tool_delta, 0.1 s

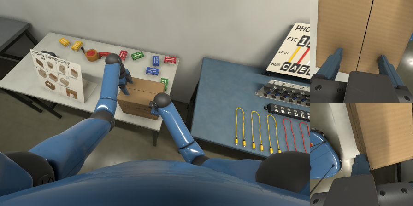R 0 769 372, -14 96 25, 28 -21 94, 0. L -166 740 516, 18 98 -3, -19 0 -98, 80. Base. Head 0 61. Camera 1738, 0 88 48, 100 0 0

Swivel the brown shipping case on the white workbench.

R490522503500500500500 L497511507503501481501 B500500500 E501500
